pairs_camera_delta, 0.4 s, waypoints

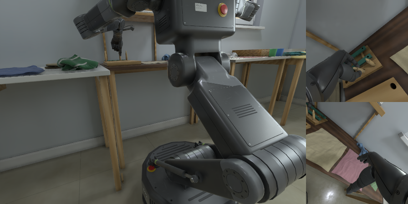R 242 -490 1010, 3 95 32, -42 -28 86, 96, tips 15 -12 123, 21 106 124, 4 106 125, -13 107 122, -28 104 102. L -252 -365 1102, 3 95 31, 41 28 -87, 1, tips 15 -35 124, 16 -58 125, 6 -44 65, -9 -41 57, -21 -40 52. Base. Camera 848, -3 -95 -32

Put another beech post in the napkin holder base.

R: position x=+0 y=+0 z=+0 rotation rx=+0.1 ry=+0.0 rz=+0.0 | L: position x=+7 y=-32 z=-21 rotation rx=+0.2 ry=-0.4 rz=-0.5 grip=-1 thumb thumb_x=+1 thumb_y=-12 thumb_z=-4 index index_x=+2 index_y=+11 index_z=-4 middle middle_x=+0 middle_y=-1 middle_z=-3 ring ring_x=+0 ring_y=+0 ring_z=+0 little little_x=+0 little_y=-1 little_z=-2 | base forward=+0 left=+0 turn_left=+0.0
